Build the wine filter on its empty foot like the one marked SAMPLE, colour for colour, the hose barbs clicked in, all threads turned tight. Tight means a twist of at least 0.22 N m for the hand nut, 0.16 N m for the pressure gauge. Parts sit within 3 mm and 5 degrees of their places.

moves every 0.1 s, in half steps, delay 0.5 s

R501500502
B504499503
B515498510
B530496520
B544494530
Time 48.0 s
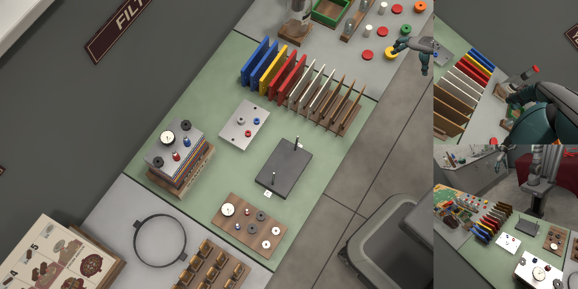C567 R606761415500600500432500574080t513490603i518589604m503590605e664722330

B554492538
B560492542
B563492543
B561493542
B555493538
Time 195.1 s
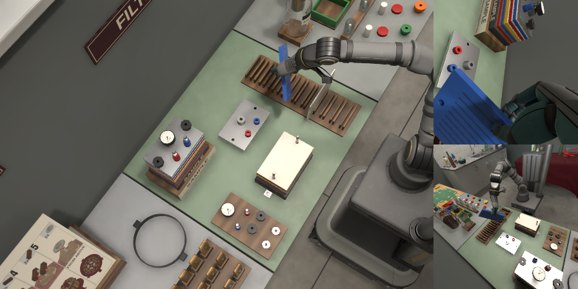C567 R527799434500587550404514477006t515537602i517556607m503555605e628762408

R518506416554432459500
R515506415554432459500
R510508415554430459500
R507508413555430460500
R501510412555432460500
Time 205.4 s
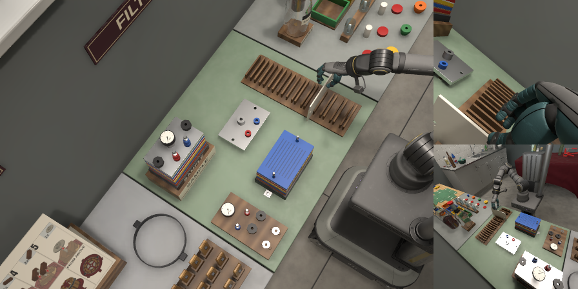C567 R560821436479598493418486555016t513525605i518554605m503554605e668780406

R500514500
R500528500500502500500
R500538500
R500540500
R500528500
hold
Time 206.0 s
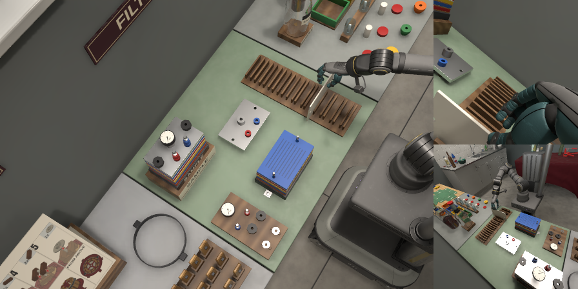C567 R560822437479598493418486555016t513525605i518554605m503554605e668781406

hold
hold
R498500501
hold
hold
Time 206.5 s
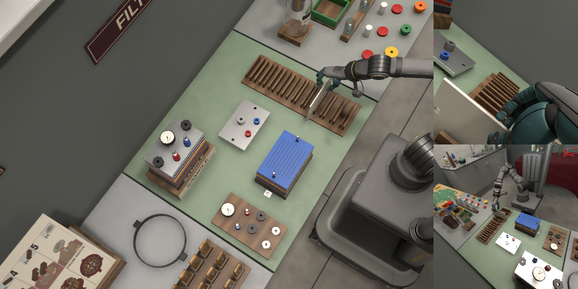C567 R560828437479598493418486556016t513525605i518554605m503554605e668780406

hold
R498500501
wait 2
Rt501509498i500495499m500496500
Rt501511497
Rt501511498i500495499m500496500
Rt501509498i500495499m500497500
Rt501508498i500495499
Rt501509497
Rt501510497i499495499m501497499
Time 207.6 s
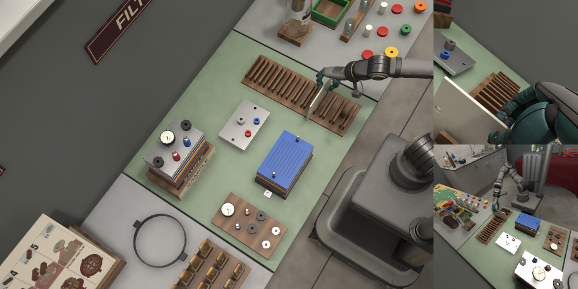C567 R560828437479598493418486556010t513528604i518552605m503552605e668780406

Rt500511496m501496499
Rt500512495m501494498
Rt501513494m500493497
Rt501514493i500494498
hold
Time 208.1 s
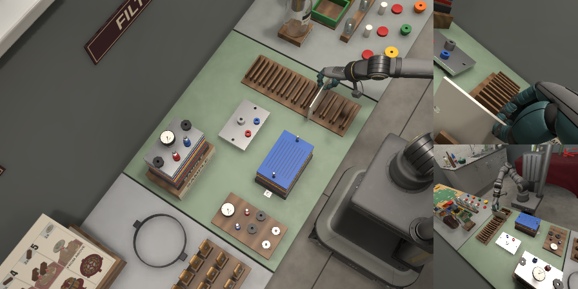C567 R560828437479598493418486556000t514536603i518549605m503549606e668780406

hold
R498484501
R498464501
R498432501
R500404500
R499380498502498499500
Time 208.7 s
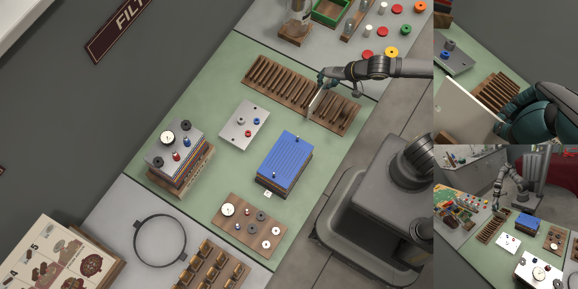C567 R560828437479598493418486556000t514538602i518550605m503549606e668780406

R496372493505494497500
R492396479514482491500
R486432464524466482500
R480478446538450474500
R477510437547438466500e468492525
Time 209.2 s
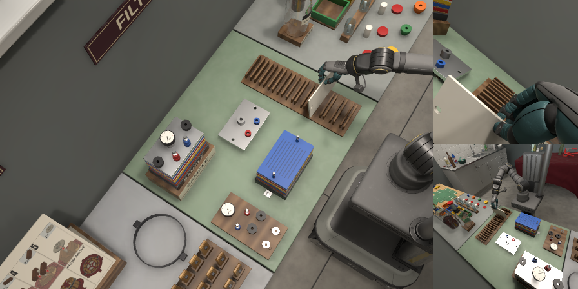C567 R560818437479598494418486556000t514539602i518551606m503549606e668780405

R477530430552432462500
R478536428554428461500
R481536432555426460500
R482534434554426459500
R482530438554426459500
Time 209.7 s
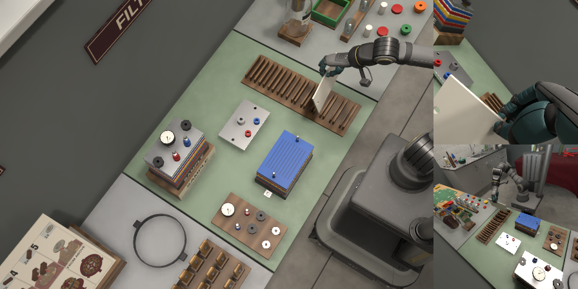C567 R559802431489599505408488537000t514539602i518551606m503549606e664777407

R483528440554428459500
R483522442555428460500
R480518442555428460500
R480514442555426460500
R477512441555426460500
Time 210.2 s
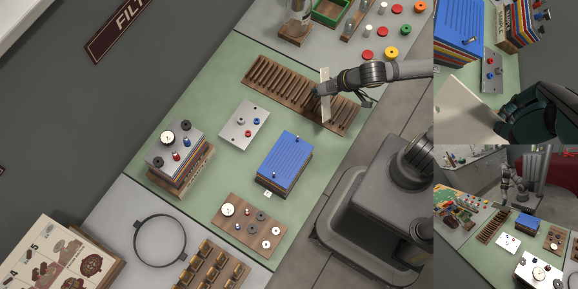C567 R555809418504591541401510487000t514539602i518551606m503549606e657774411

R475508442553426460500
R473506442553428460500
R469502439555428460500
R467500436555428460500
R464496433555426460500
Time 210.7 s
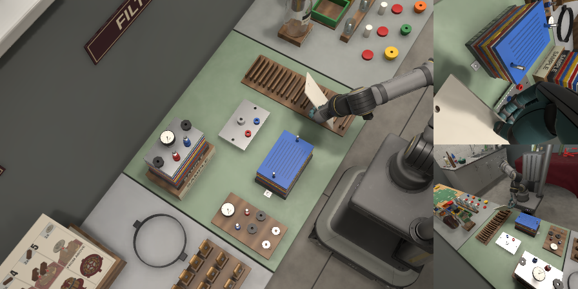C567 R551812407496568574425547453000t514539602i518551606m503549606e646768411

R462496429555426460500
R460494421554428461500
R460496414552430462500
R463498408544440468500e451464411
R467502407536452475500e461466401
